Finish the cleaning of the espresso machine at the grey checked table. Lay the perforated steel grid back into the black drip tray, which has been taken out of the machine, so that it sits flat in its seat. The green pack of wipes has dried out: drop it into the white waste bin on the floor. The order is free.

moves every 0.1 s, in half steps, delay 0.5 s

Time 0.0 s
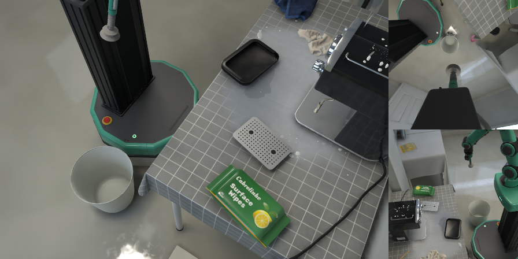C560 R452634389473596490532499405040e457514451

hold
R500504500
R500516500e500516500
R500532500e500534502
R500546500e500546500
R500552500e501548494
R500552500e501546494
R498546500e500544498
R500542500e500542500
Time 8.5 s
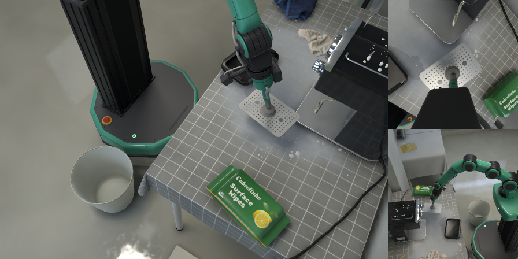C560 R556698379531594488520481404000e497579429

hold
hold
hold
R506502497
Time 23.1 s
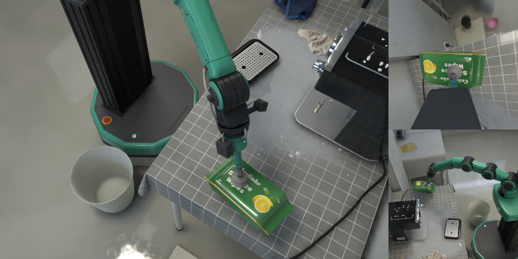C560 R530692322518591464430538560000e485599411

R422470561491510494500
R416468562491510494500
R415470560491512494500
R413472557489514494500
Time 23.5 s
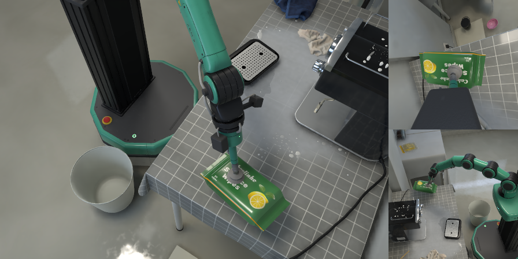C560 R524690327519590460432541561000e482589414

R408474551489516496500
R403476546491518496500
R399480537491520496500
R396486531493524495500
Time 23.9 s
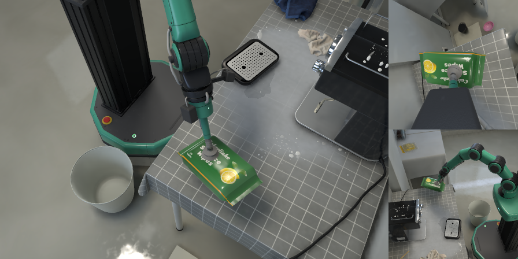C560 R505683342519585451440549563000e473569423

R390490522493526495500
R388496512493528495500
R389504514495528497500
R391512518495530497500
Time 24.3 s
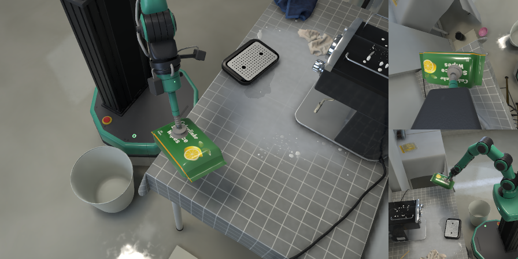C560 R487679351516582445449555566000e464559431

R397522527497530496500
R401530534499528496500
R406538541500528498500
R409544549500528498500
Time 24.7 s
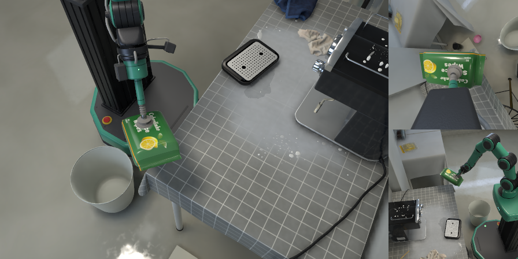C560 R464679356507580440464558573000e455556434

R416550554500528498500
R421552557500526498500
R427558556500526498500
R431568555502526498500
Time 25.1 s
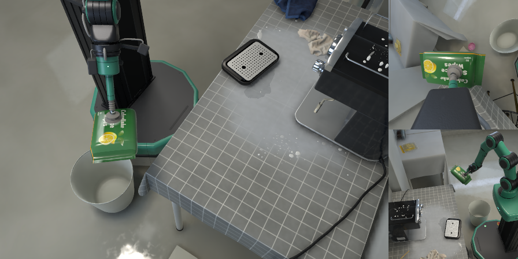C560 R442685363497580440481559579000e447558434

R440576548500524498500
R447584544498522498500
R456592538496518501500
R461598531496516501500
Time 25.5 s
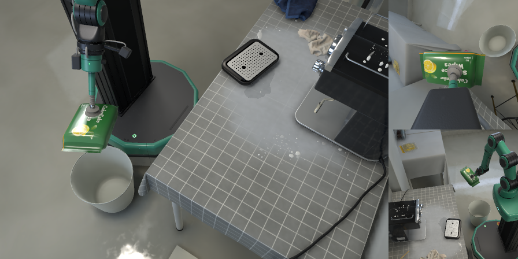C560 R425696375487580442498558581000e438564430

R468602526496514501500
R474604523496512501500
R479608520496510503500
R482608515494508503500
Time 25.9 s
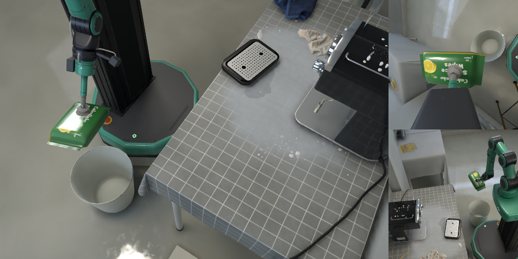C560 R412716385479581445513558580000e428580423

R486610513494506503500
R490608510492504503500
R493610507492504503500
R497612505
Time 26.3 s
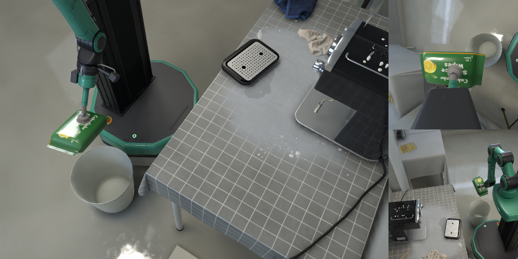C560 R407736389475580445519559578000e421603419

R498612500494502503500
R500610498492500503500
R502608502492500503500
R504602499494500503500
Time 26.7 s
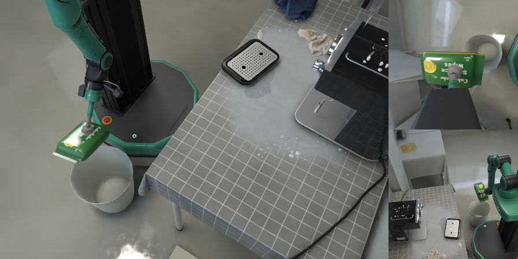C560 R404759392471577444521563575000e419628420

R504582499494500503500
R502560498
R502532498e519538529
R499512496e513516518
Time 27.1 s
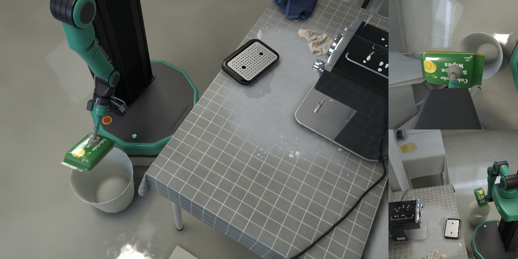C560 R404785392469575441521566572000e422653427

Re510506510
hold
R502498498496500503500
hold
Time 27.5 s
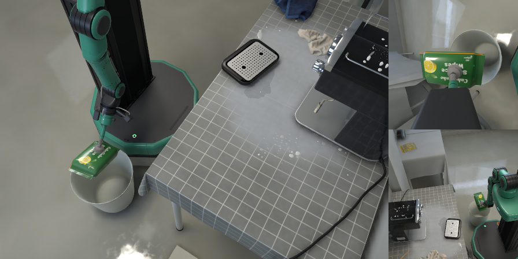C560 R404796392469574440520567571000e426667435

hold
R500498498498500502500
hold
R500500498500500502530
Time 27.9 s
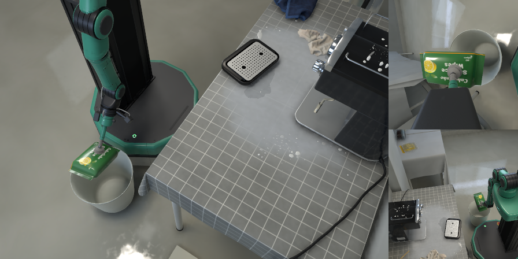C560 R404797392469574440520567571000e427667436

hold
hold
hold
hold
hold
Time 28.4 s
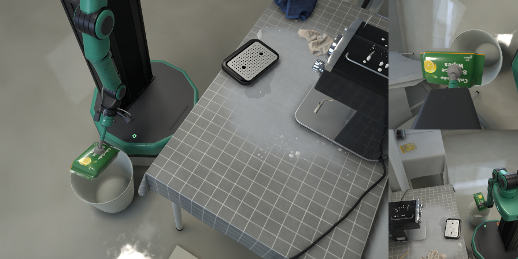C560 R404797392468574440520567572000e427667436

R503490504
R503472506
R503448508
R506422511
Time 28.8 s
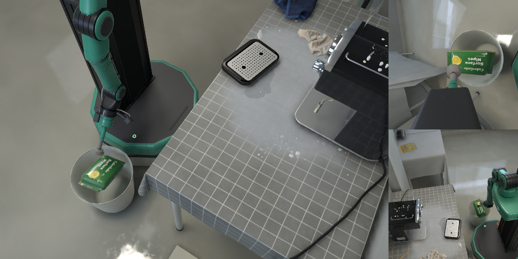C560 R404797391468573440519567572040e427667436

R508404513
R509400515
R508412513
R506434509
